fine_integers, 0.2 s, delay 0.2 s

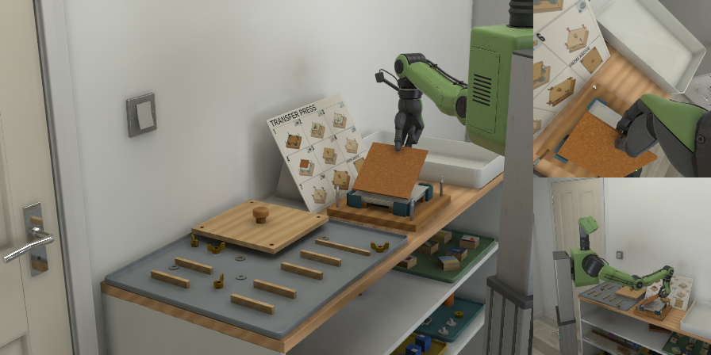R 621 -66 157, -44 52 -73, 42 -61 -68, 0, tips 14 38 124, 23 52 124, 6 53 125, -10 43 56. Base. Camera -1196 976 766, 89 -33 -31, -35 -94 -2
62064,-6565,15718,-23086,-7512,3619,16,1434,3759,12363,2306,5222,12450,632,5327,12504,-1004,4299,5573,0,0,0

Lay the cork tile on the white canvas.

61935,-6596,15004,-23100,-7532,3585,0,1656,5988,11383,2200,4525,12102,572,4658,12232,-1002,4302,5565,1,0,-1
